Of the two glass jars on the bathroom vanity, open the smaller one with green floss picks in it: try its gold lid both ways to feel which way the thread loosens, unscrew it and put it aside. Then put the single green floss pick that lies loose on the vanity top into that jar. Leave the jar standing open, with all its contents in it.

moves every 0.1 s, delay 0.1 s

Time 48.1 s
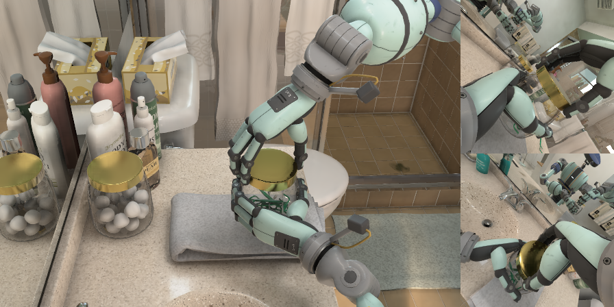C537 R520624403499600502409500458080t515500624i521594625m504596625r487590622e605584468 L519638409498499600600499502088t516502624i521395620m504401627r488395621e575658288

R502500502500463499500e479524495
R502500502500460499500e472529491
R501500502500460498500e465527484
R501499501499473498500
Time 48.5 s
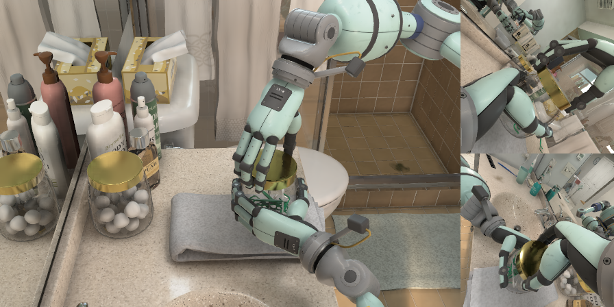C537 R520624404498600502448501415080t516500624i522595625m504596625r487590622e601593469 L519638409499500600600499501088t516501624i521395620m504401627r488395621e575657288

R502498500
R503495499
R503494500
R502496499500500499500
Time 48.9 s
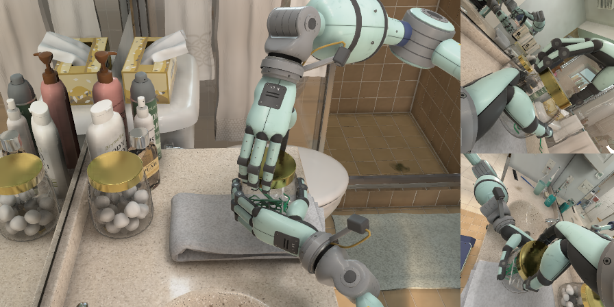C537 R520623404499600502463501407080t515500624i521594625m504596625r487591622e596597467 L519638409499499600600499501088t516501624i521395620m504401627r488395622e575657288

hold
hold
Rt500522500
hold
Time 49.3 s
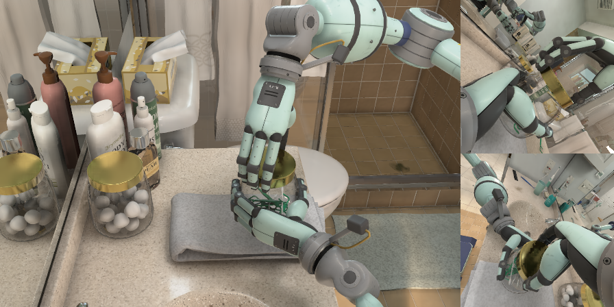C537 R520623404499600502463501407080t515500624i521594625m504596625r487591622e596596467 L519638409498499600600499502088t516501624i521395620m504401627r488395622e575658288

hold
hold
R502498500
hold
Lt495467498i500515504
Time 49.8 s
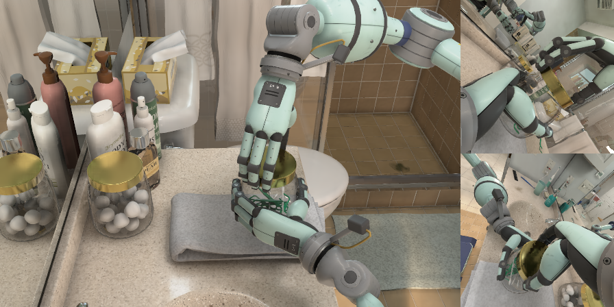C537 R520622404499600502463501407080t515500624i521594625m504596625r487591622e596596467 L519638409498499600600500502088t516501624i521395620m504401627r488395622e575658288

hold
Rt501522500r501497500
R502496499
R502490499
R501485503500501500500
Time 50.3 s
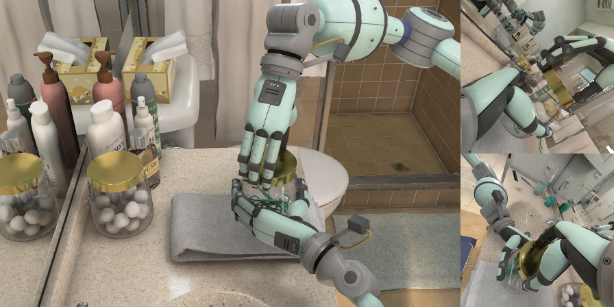C537 R520620404499600502463501407080t515500624i521594625m504596625r488590622e596596466 L519638409498499600600500502089t516501624i521395620m504401627r488395621e575658288

R497484511500504500500
R491489523500507500500
R484495537499511500500
R480500546499514500500
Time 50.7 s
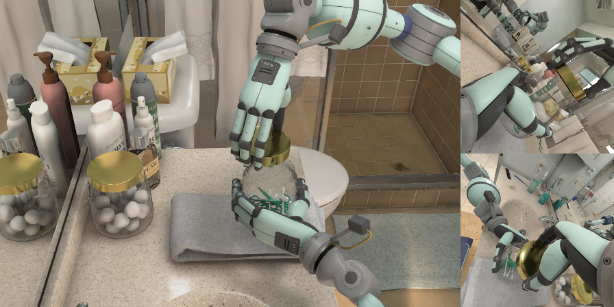C537 R516616411500600501455501410080t515500624i521594625m504596625r488590622e596595466 L519638408498499600600500502089t516502624i521395620m504401627r488395621e575658288

R479503549500515500500
R480507548500515501500
R481514545500514501500
R483523541500513500500e488505493
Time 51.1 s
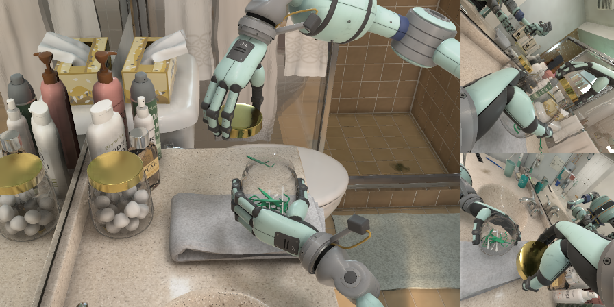C537 R505620435500600500435500424080t515500624i521594625m504596625r488590622e597597468 L519638408498499600600500502089t516502624i521395620m504401627r488395621e575658288

R484532539500513500500
R485535536501512501500
R486537535501512501500
R486537535501512500500
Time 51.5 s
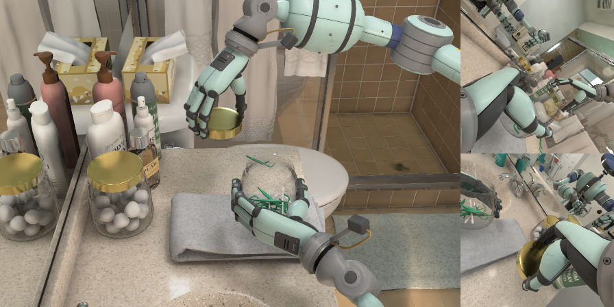C537 R497635451500600500421500438080t515500624i521594625m504596625r488590622e597602468 L519638409498499600600500502089t516502624i521395620m504401627r488395621e575658288

R486538535501512500500
R488537531500511501500
R491539526500509501500
R495537518501506500500e477514483
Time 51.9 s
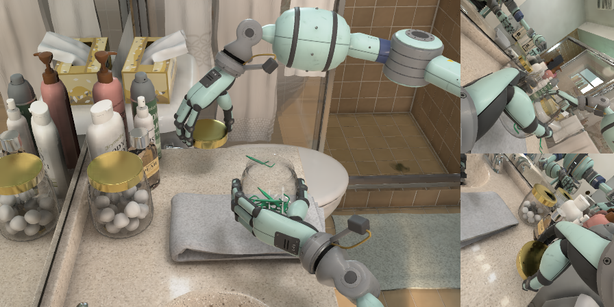C537 R490653466500600499412500452080t515500624i521594625m504596625r488590622e593609466 L519638409498499600600500502089t516502624i521395620m504401627r488395621e575658288

R499533507e480512484 Li501517504
R502526501
R503519499
R503510498
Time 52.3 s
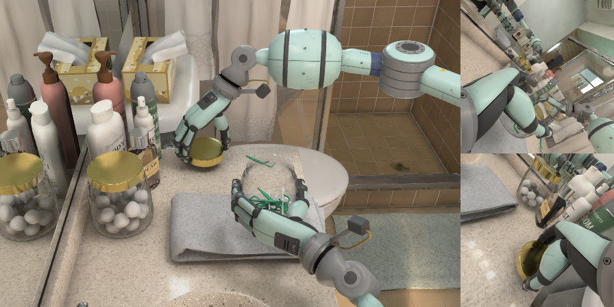C537 R489665468501600500411500454080t515500624i521594625m504596625r488590622e592612465 L519638408498499600600500502089t516502624i522395620m504401627r488395621e575658288

hold
R503499499
Rt502522500i498487501m501494500
hold
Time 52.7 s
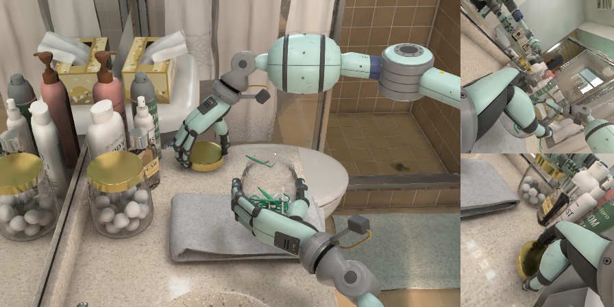C537 R489667468500600500411500454080t515500624i521594625m504596625r488590622e591613465 L519638409498499600600500502089t516502624i522395620m504401627r488395621e575658288

hold
hold
R502498498t499522500
hold
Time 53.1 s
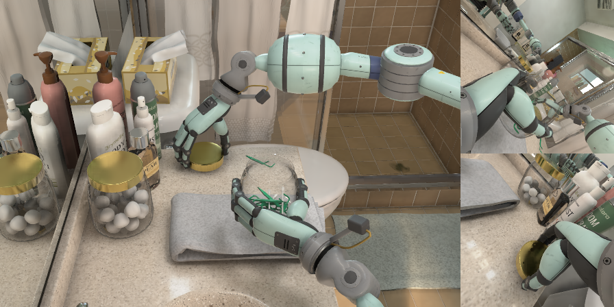C537 R489667468500600500411500454080t517500625i521595625m504596625r488590622e591613465 L519638409498499600600500502089t516502624i522395620m504401627r488395621e575658288

hold
hold
R503500499
R503501499
R504502499
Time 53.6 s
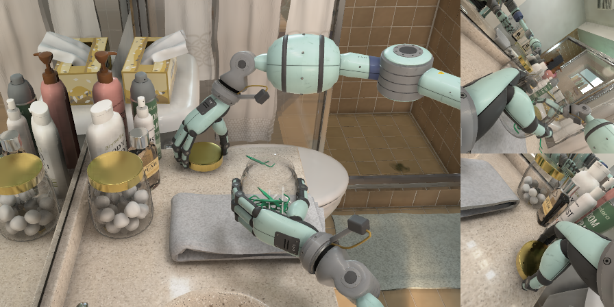C537 R489667468500600500411500454080t516500625i521595625m504596625r488590622e591613464 L519638409498499600600500502089t516502624i522395620m504401627r488395621e575658288

R504503499
R504503499
R504498499 L502499499
Rt498522500
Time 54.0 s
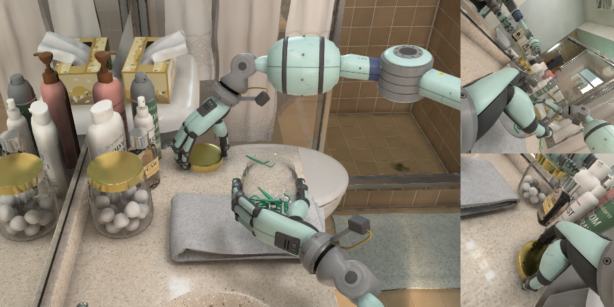C537 R489668468500600500411500454080t516500625i521595625m504596625r488590622e591614465 L519638408498499600600500502089t516502624i522395620m504401627r488395621e575658288

L501499500
hold
hold
hold
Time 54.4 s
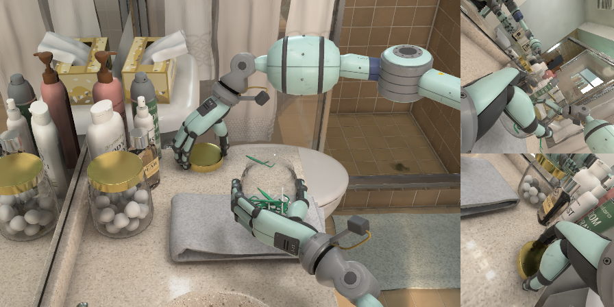C537 R489668468500600500411500454080t515500624i521595625m504596625r488591622e591614465 L519638408498499600600500502089t516502624i522395620m504401627r488395621e575658287

Rt500515500i499490500m500495500r500498500
Rt500504500i500497500m500499500r500499500
Rt500499500i500501500m500501500r500501500
hold
Ri500501500m500501500r500502500
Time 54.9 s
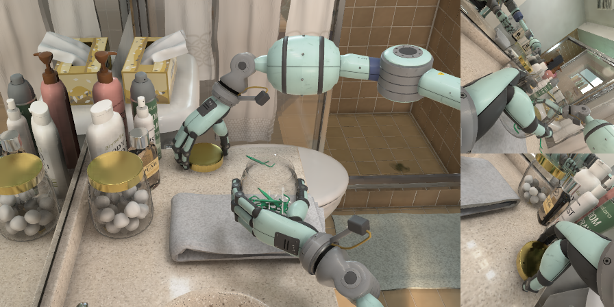C537 R489668468500600500411500454082t515499624i521595625m504596625r487591622e591614465 L519638408498499600600500502089t516502624i522395620m504401627r488395621e575658287

Rt500500501i500501500m500502500
Rt500497500i500504500m500504500r500504500
Rt500493500i500505501m500507500r500508500
Ri500504500r500509500
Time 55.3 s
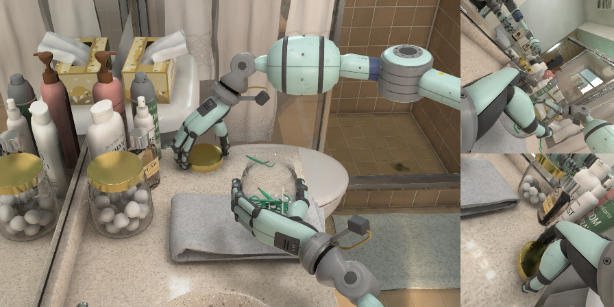C537 R489668468500600500411500454086t515497625i521598625m504599625r487593622e591614465 L519638408498499600600500502089t516502624i522395620m504401627r488395621e575658287

Rt500497500m500503500
R503497498m500499500
R503492498m500498500
R503486499
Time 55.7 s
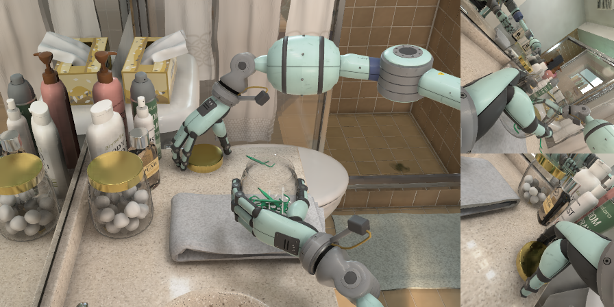C537 R489667468500600500411500454096t515492624i521602625m504603625r487602622e591613465 L519638408498499600600500502089t516502624i522395620m504401627r488395621e575658287

R503478499
R503471499
R503471499
R503475499
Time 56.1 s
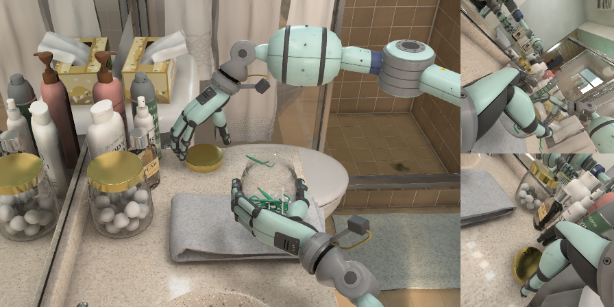C537 R489659468500600500411500454095t515492624i521602625m504602625r487602622e591610465 L519638408498499600600500502089t516502624i522395620m504401627r488395621e575658287

R504486498
hold
hold
hold
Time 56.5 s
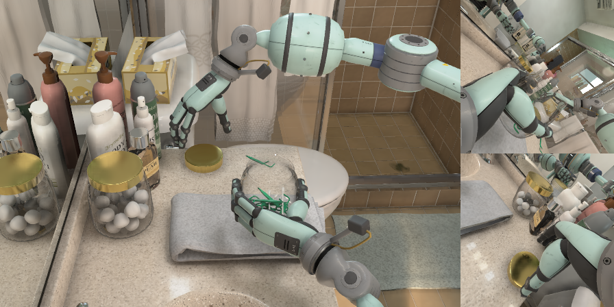C537 R489653468500600500411500454095t515492624i521602625m504602625r487602622e591608465 L519638408498499600600500502089t516502624i522395620m504401627r488395621e575658287

R503499499
hold
Rt500499500i499501500m500492500r500498500
Rt500498500i497502500m500471493r500477499
Rt500497499i495503499m501449472r501448481
Rt500497499i495502499m502453458r503443456
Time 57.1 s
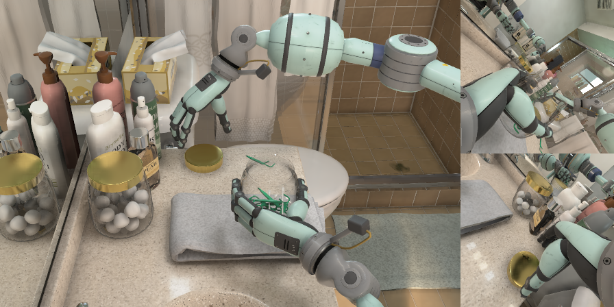C537 R489653468500600500411500454087t515491624i519604625m504582622r487588622e591608465 L519638408498499600600500502089t516502624i522395620m504401627r488395621e575658287

Rm502472458r503463450
hold
Lt496467498i499517504r501511503
Rm500500497r500500495
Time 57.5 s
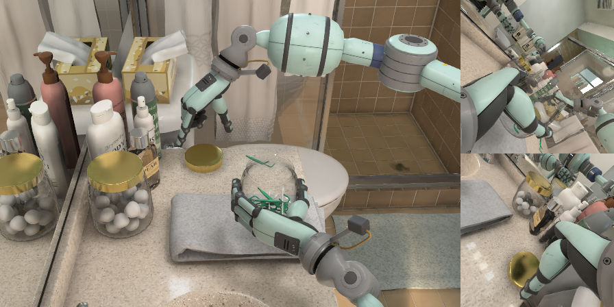C537 R489653468500600500411500454071t515488623i515605624m506544577r490539572e591608465 L519638408498499600600500502089t516502624i522395620m504401627r488395621e575658287

R505498499t500506502i500498501r500501496
R513496501500495501500t500510501i500495501
R523494504499490501500t500512501i500492502
R533493507499485500500t500511499i500490501
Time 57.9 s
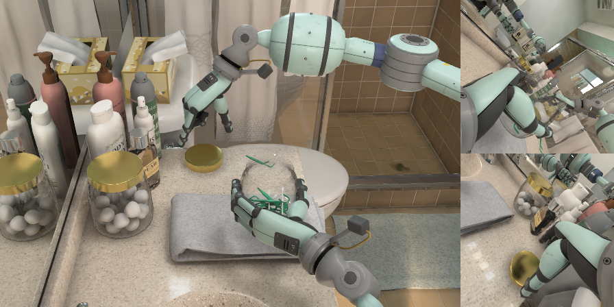C537 R491652468500600500413500451065t515493624i515603625m506544574r490540566e593608466 L519638408498499600600500502089t516502624i521395620m504401627r488395622e575658287

R538494508500482500500t500509495i500490500
R540499508500481500500t500510489i500489494e506501504
R540505508500481500500t501511485i500490489
R535507507499483500500t501509487i500490485
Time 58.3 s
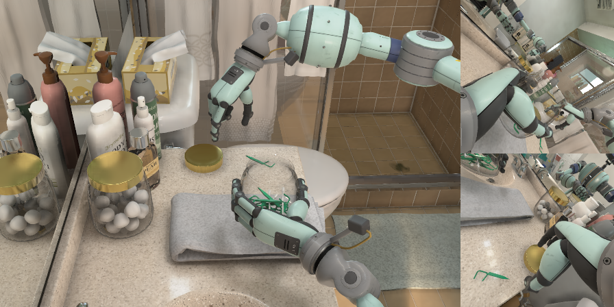C537 R505651472499600500428500431044t515508620i515589624m506544574r490540566e602609472 L519638408498499600600500502089t516502624i521395620m504401627r488395622e575658287

R530509506499486499500t501504492i501491487
R522507504500490499500t500504496i500497492
R515505502500493500500i501497497
R508502501t500505499
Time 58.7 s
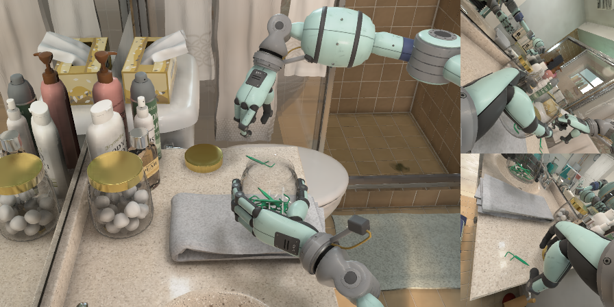C537 R518655475499600500446499416028t516517607i516577607m506544574r490540566e610611476 L519638408498499600600500502089t516502624i521395620m504401627r488395622e576658288

Rt500506499i500496499m500500497r500501498
R502499499500500499500t500500501i500499500m500499500r500501500
Rt500498501m500500501r500500501
hold
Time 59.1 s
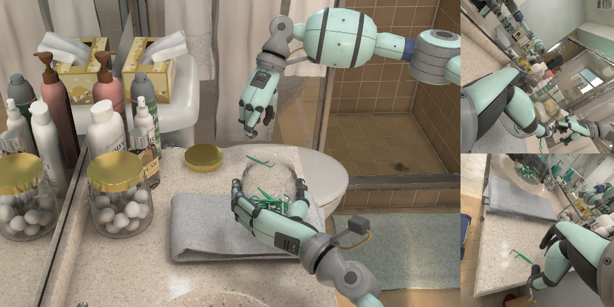C537 R519656475499600499447499415022t516522606i516574607m506544573r490541565e610611476 L519638408498499600600500502089t516502624i521395620m504401627r488395622e576658288

R502500498t501500500i500498501
R502506495t501504499i501495500
R502512492500499500500
R502516490501498500500i500495500
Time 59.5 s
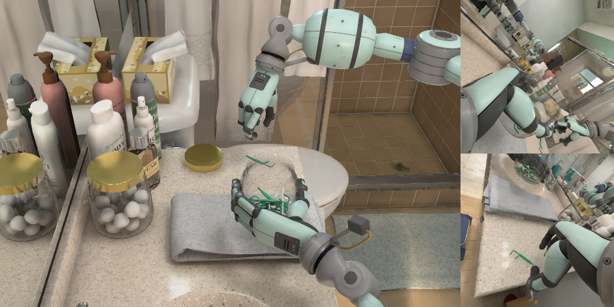C537 R519658474500600500447500415022t517521606i517572608m506544575r490540566e610612476 L519638408498499600600500502089t516502624i521395620m504401627r488395622e576658288

R501518488501498500500t500502500i500496500
R501519489500498500500
R502518491t500503500i500499500
R502516495t500501500i500498500m500500499r500500499
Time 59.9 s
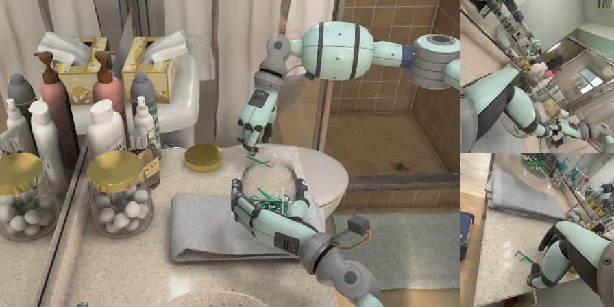C537 R519665470500600500450500414017t517524606i517568608m506544575r490540566e610613475 L519638408498499600600500502089t516502624i521395620m504401627r488395622e576658288

R502514499t500504499i501494498m500500497r500500497
R502510500t500501500i500500501m500499500r500500499
R502506499i500502500m500500501r500500501
R502502499
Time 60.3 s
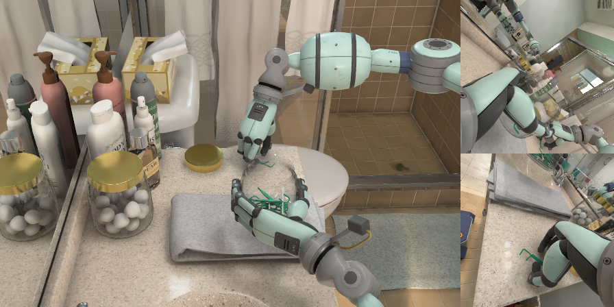C537 R519672469500600500450500413012t517527606i518565608m506543573r490540565e609616475 L519638408498499600600500502089t516502624i521395620m504401627r488395622e576658288

hold
hold
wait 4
R502500499
R502501499
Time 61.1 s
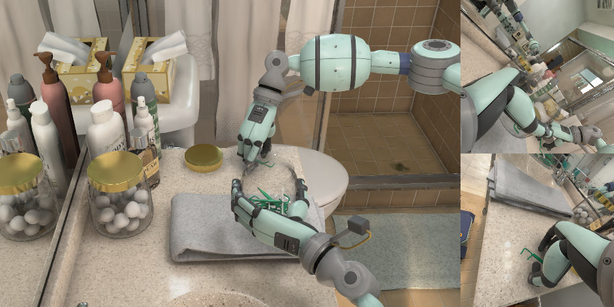C537 R519673469500600500450500413014t517527606i517568607m506544574r490540566e609616475 L519638408498499600600500502089t516502624i521395620m504401627r488395622e576658288

R502501499
hold
R503501500t501502500i500499501
Rt501505500i500496501
hold
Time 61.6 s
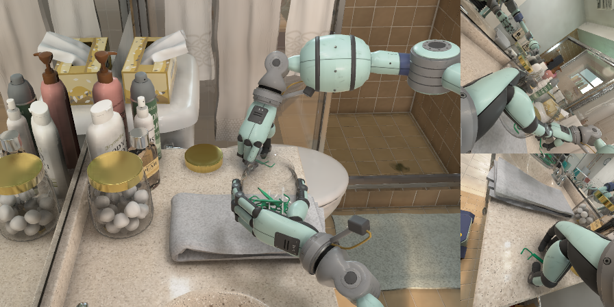C537 R519673468500600500450500413013t517527606i518567607m506544574r490540566e609616475 L519638408498499600600500502089t516502624i521395620m504401627r488395622e576658288

Ri500496501
Ri501496500
R502501501t500501500i501496500
Rt499502500i500496500 Lt495467498i501518504
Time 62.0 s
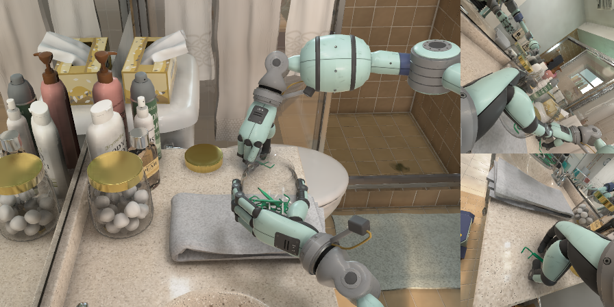C537 R519673468500600500450500413007t518532606i518563607m506544574r490540566e609616475 L519638408498499600600500502089t516502624i521395620m504401627r488395622e576658288

R503500500t500503500i500496501
Ri500496501
Rt500503500i500496500
Ri501495500
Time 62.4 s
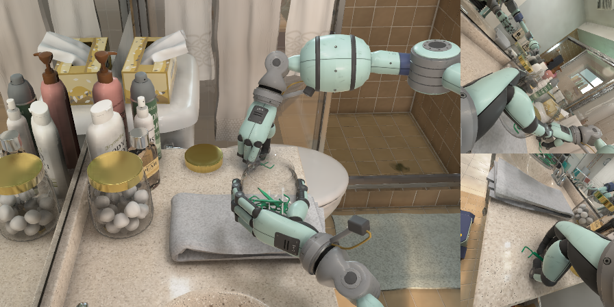C537 R519673468500600500450500413002t518534606i518559608m506544574r490540566e609616475 L519638408498499600600500502089t515502624i522395621m504401627r488395622e576658288

Rt500500499i500498499m500500499r500500499
Rt501502498i501496498m500500497r500500497
Rt500502498
Rt500504498m500500497r500500497
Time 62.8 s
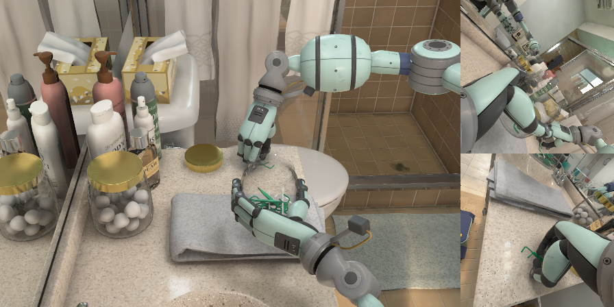C537 R519673468500600500450500413002t518534606i518558607m506544572r490540564e609616475 L519638408498499600600500502089t515502624i522395621m504401627r488395622e576658288

Rm500500497r500500497
Rm500500497
Rm500500497r500500497
hold
R502498499m500500497r500501498
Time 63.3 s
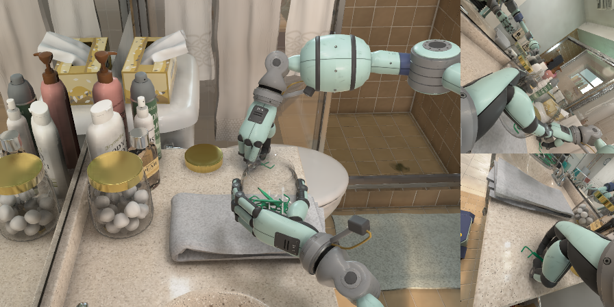C537 R519673468500600500450500413002t518534606i519558608m506544568r490540561e609616475 L519638408498499600600500502089t515502624i522395621m504401627r488395622e576658288

R502496500
R502493500m500501498r500501499
R502490500t500502499i500498499m500501500
R502486499m500500501r500500501
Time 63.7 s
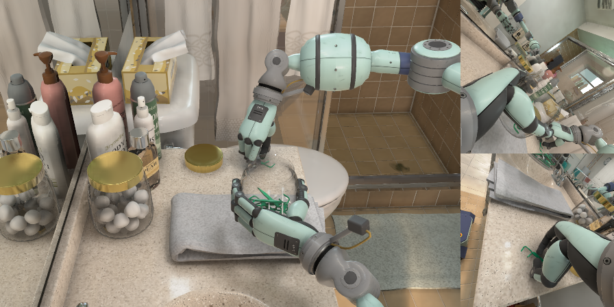C537 R519672469500600500450500413002t517534606i519558608m506544565r490541559e610615475 L519638408498499600600500502089t515502624i522395621m504401627r488395622e576658288

R502480499m500500502
R502476497499501500500
R501471489497504497500
R501467480494507495500
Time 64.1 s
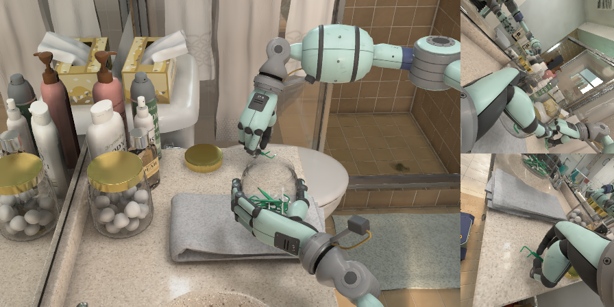C537 R519664468500600499449500414002t517534606i518558608m506544567r490541560e610614476 L519638408498499600600500502089t515502624i522395621m504401627r488395622e576658288

R501461472491510493500
R501457468489512492500
R501455466488513491500
R501456466488513491500e484489492 Lt497467498i499518504e498497502
